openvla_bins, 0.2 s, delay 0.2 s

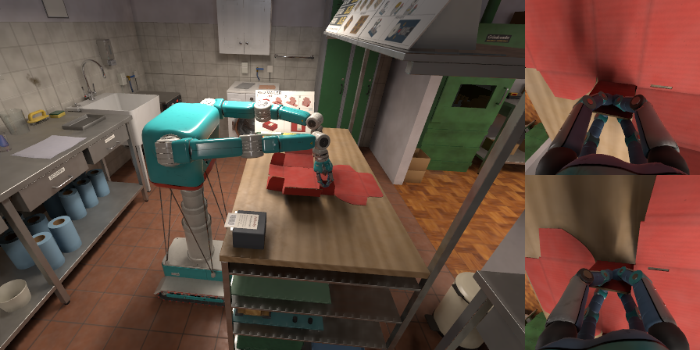R 288 42 1150, 23 87 43, -61 -21 76, 2, tips 0 -7 121, 7 0 122, 0 8 123, -8 0 122. L 312 -89 1362, 24 84 48, -74 48 -47, 1, tips 0 7 122, 8 0 123, 0 -8 123, -7 0 123. Base. Camera 688, 3 -85 -52

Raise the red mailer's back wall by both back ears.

120 127 123 127 132 120 0 128 128 128 128 128 128 128 128 128 128 128 128 120 128 123 127 132 120 0 128 128 128 128 128 128 128 128 128 128 128 128 128 128 128
